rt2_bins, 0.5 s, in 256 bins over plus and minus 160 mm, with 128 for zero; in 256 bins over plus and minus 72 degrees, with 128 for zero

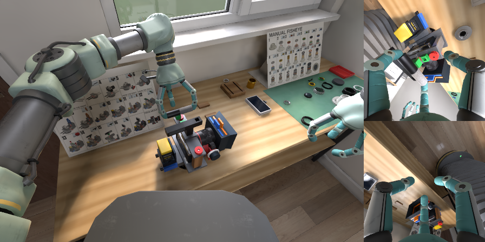R 358 -401 250, 0 0 -100, -64 77 0, 49, tips 0 -32 146, 28 17 147, -28 16 147. L 522 11 218, -40 -19 -90, 85 30 -44, 96, tips 0 53 146, 50 -29 147, -49 -29 147. Base. Head -1 49. Camera 104 -4 629, 65 0 -76, -1 -100 0

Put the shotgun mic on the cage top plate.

0 128 128 128 128 128 128 167 128 128 128 128 128 128 128 128 128 128 119 122 129 132 129 111 128 128 128 127 127 128 128 128 128 128 128 128 128 128
